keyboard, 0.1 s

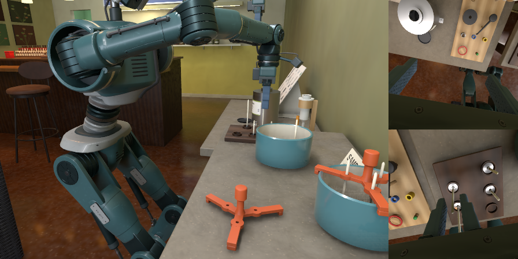R 226 189 848, 0 100 1, -26 1 -97, 22. L 261 -45 1180, 0 100 0, -26 0 -97, 110. Base. Camera 1148, 0 31 95, 100 1 0

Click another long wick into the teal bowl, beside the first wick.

R> f4
